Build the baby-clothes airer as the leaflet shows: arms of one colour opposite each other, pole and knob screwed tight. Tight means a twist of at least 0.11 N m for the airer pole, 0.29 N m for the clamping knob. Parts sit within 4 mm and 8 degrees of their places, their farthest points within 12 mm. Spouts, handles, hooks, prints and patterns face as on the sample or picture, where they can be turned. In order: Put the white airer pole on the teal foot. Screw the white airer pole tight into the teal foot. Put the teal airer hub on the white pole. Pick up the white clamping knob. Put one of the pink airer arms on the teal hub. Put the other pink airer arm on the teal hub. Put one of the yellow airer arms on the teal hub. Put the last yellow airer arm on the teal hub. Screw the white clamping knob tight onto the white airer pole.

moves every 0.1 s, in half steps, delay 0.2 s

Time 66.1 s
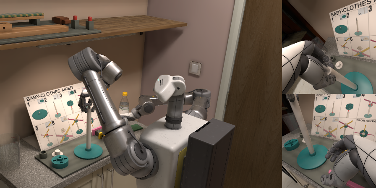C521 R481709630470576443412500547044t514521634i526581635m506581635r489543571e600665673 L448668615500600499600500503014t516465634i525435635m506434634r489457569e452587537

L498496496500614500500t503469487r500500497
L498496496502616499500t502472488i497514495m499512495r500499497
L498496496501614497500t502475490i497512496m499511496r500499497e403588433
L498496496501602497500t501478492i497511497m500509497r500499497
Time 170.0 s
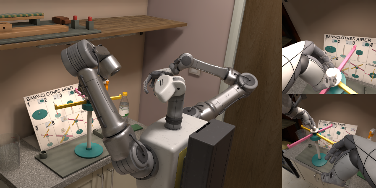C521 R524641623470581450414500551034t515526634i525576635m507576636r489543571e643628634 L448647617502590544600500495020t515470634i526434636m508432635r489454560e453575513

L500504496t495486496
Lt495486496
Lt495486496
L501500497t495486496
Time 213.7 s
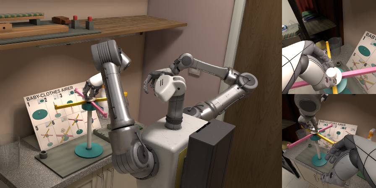C521 R524641623470581450414500551034t515526634i525576635m507576636r489543571e643627634 L448649617478592532584501554022t515471635i526432636m507433636r489456571e470576534

L491500495500622500500t502485496m500504498e382516384
L492500497502622499500t501486496i499508497m500506498r500500497e365548390
L491500500501622497500t501487497r500500497
L492500502501618497500t501487497i498509497r500500497
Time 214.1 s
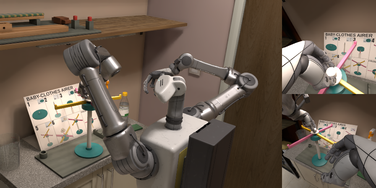C521 R524641623470581450414500551034t515526634i525576635m507576636r489543571e643627634 L448649617506592538599501484020t515468634i526432636m507431635r489456568e454575516

L493500503502610499500t501488497r500500497
L495500504502604499500t501487497r500499497
L497498504501598497500t501487496r500499497
L497498504503580496500t501487497r500499497e441610531
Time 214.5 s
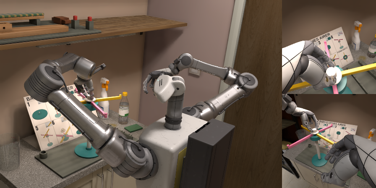C521 R523641623470581450414500551034t515526634i525576635m507576636r489543571e644627633 L448650617530593521557500418020t515468634i526432636m507431635r489456565e427595501

L500500500503544496500t501487497
L501498497501514497500t501487496r500499498
L502498495501502497500t501486496
Lt501488497i499508498m499505498r500498499
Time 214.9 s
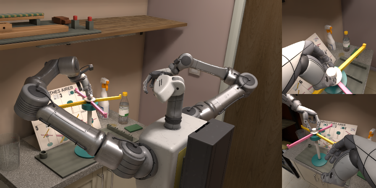C521 R523641623470581450414500551034t515526634i525576635m507576636r489543571e644628633 L447649618537593506515500401020t515469635i526432636m507432635r489455561e415615505

Lt501487497
L500498496499502498500t501492498i499505499m500503499r499500500
L501498497500504500500t500499500i500501500m501501500r500501500
L501498497500506500500t500501500i499500500m501500500
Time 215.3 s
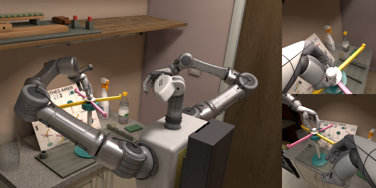C521 R524641623470581450414500551034t515526634i525576635m507576636r489543571e644627633 L447649617538592506515501401020t515468634i526432636m506432635r489453560e414616505

L503496496500502500500t500501500i500499500m500499500
L503496496500486500500
L504496494500458500500t500501500i500499500m500499500
L505496491500432500500t499504499i500496499m500496499e545410469
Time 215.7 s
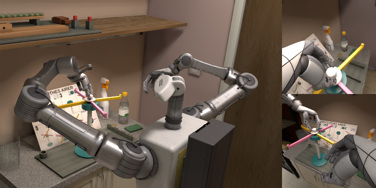C521 R523641623470581450414500551034t515526634i525576635m507576636r489543571e644627633 L447649618538592506516500401024t515470635i526431636m507430636r489454560e414615505

L506496488500410500500t499507499i500492499m500492500r500502505e578374478
L508496489498400501500t499505500m500494500r500501506
L507496492499394503500r500500507
L506498495499392503500m500499500r500501506
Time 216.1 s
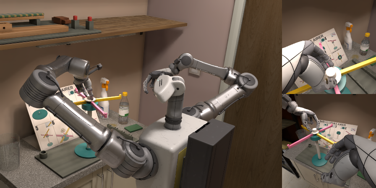C521 R524641622470581450414500551034t515526634i525576635m507576636r489543571e644628633 L448649617530592526567499425036t514476634i526424635m507424635r489456564e428593501

L505498496500392504500t500499500r500501505e636412579
L505498496500392504500
L507496497499392503500e626462608
L510498497498392501500r500500501e611488615
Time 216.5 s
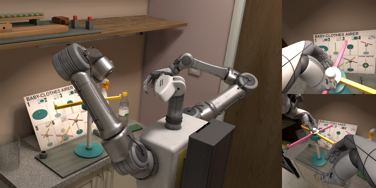C521 R524641623470581450414500551034t515526634i525576635m507576636r489543571e644628634 L448649617508592539598499482037t514476634i526422635m507423635r489456570e447578510

L509498500498392501500e597512618
L509502500498398501500
L507502501498410501500
L507504501498430501500
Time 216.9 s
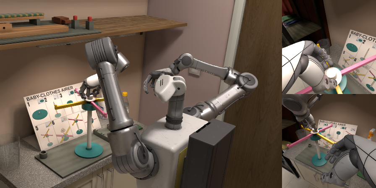C521 R524641623470581450414500551034t515526634i525576635m507576636r489543571e643627634 L448649617479592534584499554037t514476634i526422635m507423635r489456571e469574530

L504502500498462501500
L503502496
L502500495500498500500
hold
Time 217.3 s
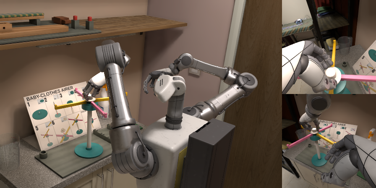C521 R524641623470581450414500551034t515526634i525576635m507576636r489543571e643627634 L448649617467592522556500583037t514476634i526422635m507423635r489456571e476581545

L501498497
L501498497500502500500t501497500i500502500m500503500
L501498497500506500500t501494500i500504500m500505500
L500498496500508500500i500504500m500505500
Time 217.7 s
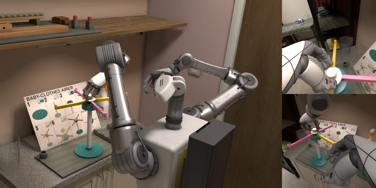C521 R524641623470581450414500551034t515526634i525576635m507576636r489543571e643627634 L449649617467592522556500583037t514476634i526422635m507423635r489456571e476581546

L500498496500506500500t501495500i500504500m500505500
L500498496500504500500t501496500i500504500m500505500
L498498496500506500500t500501500i500504500m500505500
L497500495500518500500t500501500i500504500m500505500
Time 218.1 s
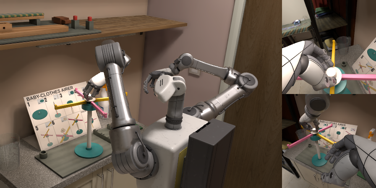C521 R524641623470581450414500551034t515526634i525576635m507576636r489543571e643627634 L449649617468592523559500581026t515470634i526427635m507429635r489456571e476580545

L497500493500546500500i500504500m500500499
L494500492500578500500i500504500m500499500e465464424
L492498493501604497500i500505500e440466398
L490498494499616498500t501495499i499501500m500501500
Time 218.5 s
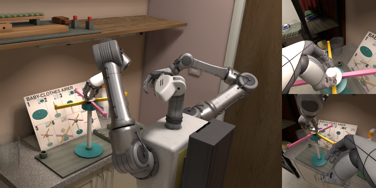C521 R524641623470581450414500551034t515526634i525576635m507576636r489543571e643627634 L448650617474592529576501566023t515471635i526432635m507432635r489456571e474578540

L489498496500620500500t501490498i499502499m500504499r500500498
L490500498502620499500t501486497i499504498m500506498r500500497e368538388
L491500500501620497500t501487497i499505498r500500497e356570401
L494500501501620497500t501487497i499506498m499507498r500500497e353602420
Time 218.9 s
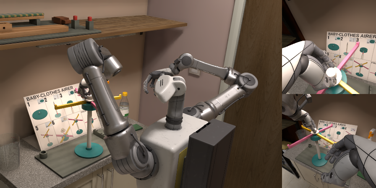C521 R524641623470581450414500551034t515526634i525576635m507576636r489543571e643627634 L448650617503592538600501490021t515470634i526432635m507432635r489456570e457574518

L493500503502614499500t501488497r500500497
L494498505502606499500t501489497r500500497
L495498507501598497500t501488497m500507498r500500497
L495500504502588495500t500488497r500499497
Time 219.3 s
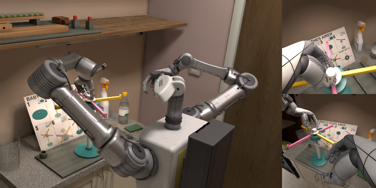C521 R523641623470581450414500551034t515526634i525576635m507576636r489543571e644628634 L448650617529593523561500421020t515469634i526433635m506432635r489456566e429592502

L498498501502556495500t500488497r500499497
Lt500487497m500506498r500499497
L501498497501504497500t500487497
Lt500487497r500499498
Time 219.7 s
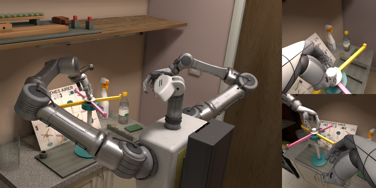C521 R523641623470581450414500551034t515526634i525576635m507576636r489543571e644628633 L447650618537593506515500401020t515469634i526433635m507433635r489455563e415615505

Lt500487497
Lt500490497i499504499m500504498
L501498497500504500500t500497499i500501499m500502499
L501498497500506500500t500501500i500499500m500499500r500501501
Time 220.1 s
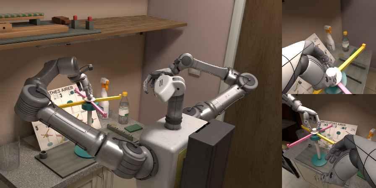C521 R524641623470581450414500551034t515526634i525576635m507576636r489543571e644628633 L447650618538592506515500401020t515470635i526433635m507433635r489454560e414616505

hold
L502496495500494500500i500499500m500499500
L503496492500468500500t500501500i500499500m500499500e519454480
L502496490500438500500t500503500i500497500m500497500
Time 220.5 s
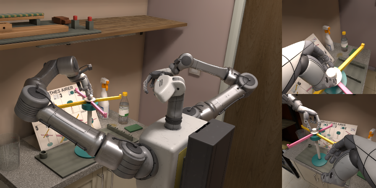C521 R524641623470581450414500551034t515526634i525576635m507576636r489543571e644628633 L447650618538592505513500401023t515471635i526432635m506432635r489455561e414617506

L506496490500414500500t499506499i500493500m500492500r500501503
L508496489500402500500i500493500m500492500r500501506
L509496491499396503500t500502499r500501506
L505496493499394503500i500497500r500500506e638378551
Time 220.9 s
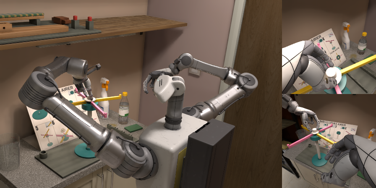C521 R524641622470581450414500551034t515526634i525576635m507576636r489543571e644628633 L448649617533592521556499417032t514475634i526427635m507426635r489456563e421602501

L505496496500392504500t500499500r500500504e643400575
L506498495500392504500r500500503
L507498497499392503500e627458605
L507498497499392503500r500500501e617484612
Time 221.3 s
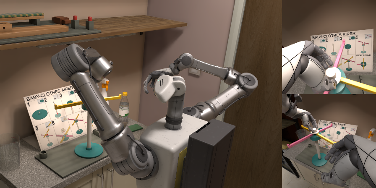C521 R524641623470581450414500551034t515526634i525576635m507576636r489543571e644627634 L448649617510592538597499476037t514476634i526423635m507423635r489456570e446578508

L508498498498392501500e603508617
L510500502498394501500
L510502502498404501500
L507504501498420501500
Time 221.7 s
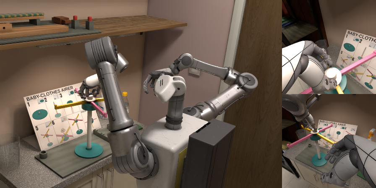C521 R524641623470581450414500551034t515526634i525576635m507576636r489543571e643627634 L448649617481592535587499549037t514476634i526423635m507423635r489456571e469573529

L506504499498452501500
hold
hold
hold
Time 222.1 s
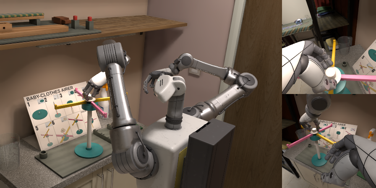C521 R524641623470581450414500551034t515526634i525576635m507576636r489543571e643627634 L449650618467592522556500583037t514476634i526423635m507423635r489456571e477581545

L501498497500504500500t500499500m500501500
L499500498500508500500t501496500i500504500m500504500
L498500496500508500500
L500498496500506500500m500504500
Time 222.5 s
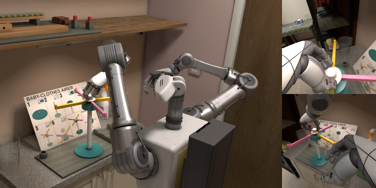C521 R524641623470581450414500551034t515526634i525576635m507576636r489543571e643627634 L449650617467592522557500582036t514476634i526423635m507423635r489456571e477581546

L500498496502504499500t500497500i500504500m500504500
L500498496502510499500i500504500m500504500
L497498495500538500500t500497500m500504500
L497498493500570500500t500497500i500504500m500504500e473466435
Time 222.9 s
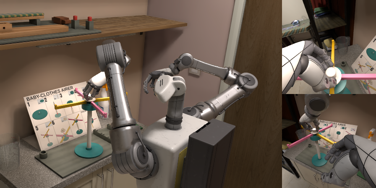C521 R524641623470581450414500551034t515526634i525576635m507576636r489543571e643627634 L449650617469592524561500580027t515471634i526428635m507428635r489456571e477580544

L493498490500596500500t500497500i500504500m500499500e448462407
L491500491500612500500t500501500i500504500e420474390
L491500495499618498500t500498500i499500500m500501500e391498384
L492500497499620498500t501493498i499501499m500504499r500500499e372528387
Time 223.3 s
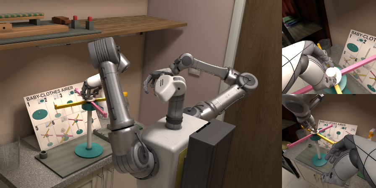C521 R524641622470581450414500551034t515526634i525576635m507576636r489543571e643627634 L448650617488592537596501528023t515470634i526432635m506430635r489456571e466573526

L493498499502620499500t501488497i499504498m500505499r500500497
L494500501502618499500t501488497i499506498
L495500503501612497500t501490498m500505499r500500497
L494500505501608497500t500490498r500500497e370634470
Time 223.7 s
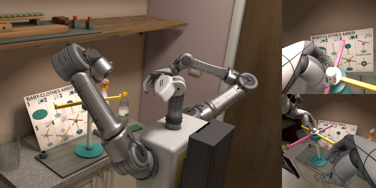C521 R523641623470581450414500551034t515526634i525576635m507576636r489543571e643628634 L448650617516593534590500456021t516468634i525431635m506431635r489456569e447578509

L494498505501602497500t500490498r500500497
L495498504503594496500t500490498r500500497
L499498503502568495500t500490497r500499497
L500500500502534495500t500489497r500499497
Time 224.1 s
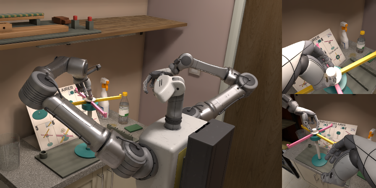C521 R523641623470581450414500551034t515526634i525576635m507576636r489543571e644628633 L448650617534593513537500407020t515468634i525431635m506432635r489456566e421602502

Lt500489497r500499497
Lt500489497
Lt500489497r500499498
L501498497t500489497
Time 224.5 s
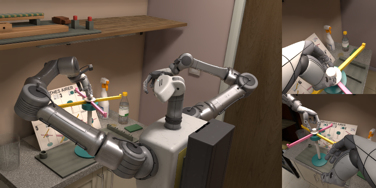C521 R524641623470581450414500551034t515526634i525576635m507576636r489543571e644628633 L447650617538592506515500401020t515468634i525432635m506432635r489455562e414615505

Lt500492498i500504499m500503499
L501498497500504500500t500498500i500501500m500501500r500500501
L501498497500506500500t500501500i500499500m500499500r500501501
L501496497
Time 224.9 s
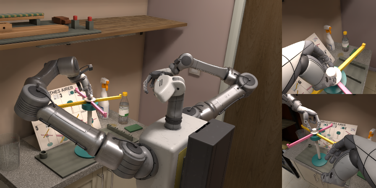C521 R524641623470581450414500551034t515526634i525576635m507576636r489543571e644628633 L447650618538592506514500401021t515469634i525431635m506432635r489454561e414615505

L501496497500492500500t500501500i500499500m500499500
L502496495500464500500i500499500m500499500e521452479
L504496489500436500500t500503500i500496500m500496500
L507496488501414502500t499506499i500493500m500493500r500501503
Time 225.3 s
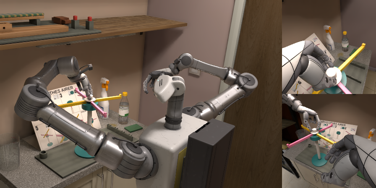C521 R523641623470581450414500551034t515526634i525576635m507576636r489543571e644628633 L447650618538592507517500401024t515471634i525430635m506431635r489455562e414615506

L508498489501400502500r500501506
L507498492501394502500t500503500r500501506e628362527
L504496494499392503500m500498500r500500506e642380554
L504496494499392503500r500500504
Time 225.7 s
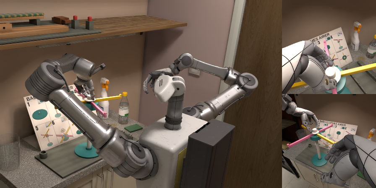C521 R524641622470581450414500551034t515526634i525576635m507576636r489543571e644628633 L448650617526592530577499436037t514477634i525423635m506424635r489457567e434587502

L505496496499392503500e637436594
L507498497499392503500
L508498498497392504500r500500501
L509500500498394501500
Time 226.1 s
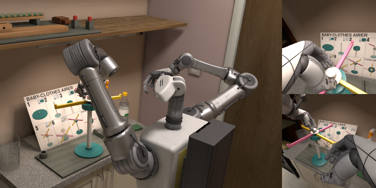C521 R524641623470581450414500551034t515526634i525576635m507576636r489543571e643627634 L448649617498592540600499506037t514476634i525423635m506423635r489457571e461572518

L509500500498396501500e558538616
L507502501498406501500
L507506501498422501500
L504504500498456501500
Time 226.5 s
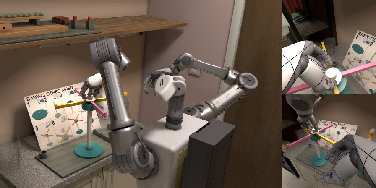C521 R524641623470581450414500551034t515526634i525576635m507576636r489543571e643627634 L448649617475592530576500565037t514476634i525423635m506423635r489457571e472575535

L503502496500484500500
hold
L502498495
Lm501500501
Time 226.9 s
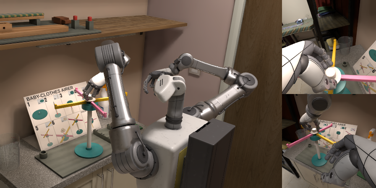C521 R524641623470581450414500551034t515526634i525576635m507576636r489543571e643627634 L449650617467592522555500583037t514476634i525423635m506423635r489457571e476581546

Lt500497500i500501500m501501500
L501500497500504500500t501495500i500504500m500505500
L500500496500508500500t501495500m500501500
L500498496500508500500t501495500i500504500
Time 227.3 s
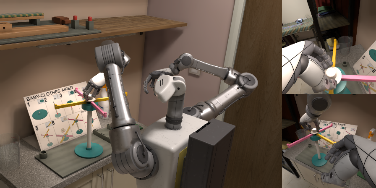C521 R524641623470581450414500551034t515526634i525576635m507576636r489543571e643627634 L449650617467592522556500583034t515474634i525424635m507423635r489457571e475581545

L499500498500506500500t501496500i500504500
L499500498500504500500t501496500i500504500
L498500496500512500500t500501500i500504500
L497498493500540500500i500504500
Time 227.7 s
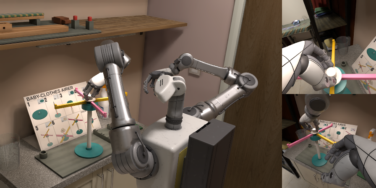C521 R524641623470581450414500551034t515526634i525576635m507576636r489543571e643627634 L449650617469592523560500580027t515470634i525430635m507423635r489457571e475580544

L494498492502572499500t500497499i500501500m500501500
L493498490502598499500t501492498i500502499m500503499r500500498e441466402
L491498491500614500500t501487497i499504499m500505499r500500497e418478386
L492498493500620500500t501487497i499504499r500500497e392502383
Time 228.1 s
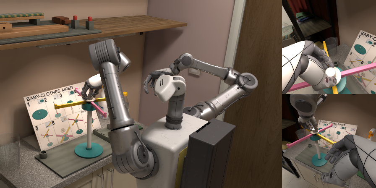C521 R524641623470581450414500551034t515526634i525576635m507576636r489543571e643627634 L448650617479592533584500555026t515470634i525431635m507425635r489457571e471577537

L491500495499622498500t501488497r500500497e372532387
L489500496499622498500t501489497i499506498m500502499r500500497e358564395
L490500498502620499500t500490497i499507498m500503499r500500497e354596415
L492500502502614499500t500490498r500500497e359622442
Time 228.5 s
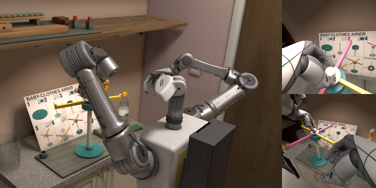C521 R524641623470581450414500551034t515526634i525576635m507576636r489543571e643627634 L449650617510593536596500473021t516466634i525431635m507428634r489456568e451576514

L491498504502608499500t500490497r500499497e373640472
L491498504501600497500t500490497r500499497e397640503
L494498505503592496500t500490497r500499497e424630526
L496498502503562496500t500489497e454590529
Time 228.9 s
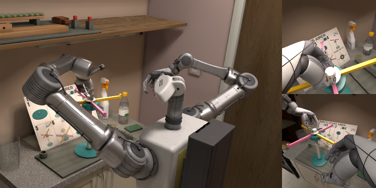C521 R523641623470581450414500551034t515526634i525576635m507576636r489543571e644628634 L448650617532593518549500413021t516467634i525431635m507428634r489456564e425598501

L497498499503528496500t500489497r500499498
Lt500489497
Lt500489497r500498499
L497498499499500498500t500490498i500505499
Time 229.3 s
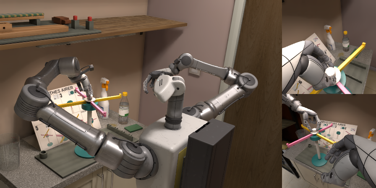C521 R524641623470581450414500551034t515526634i525576635m507576636r489543571e644627633 L448650617537593506515501401021t516467634i525432635m507429634r489455561e414615505

L497498499499504498500t500496499i500502499m500501500r499500500
L499498498499506498500t500501500i500499500m500499500r500501501
L499498498
L499496498500498500500m500499500
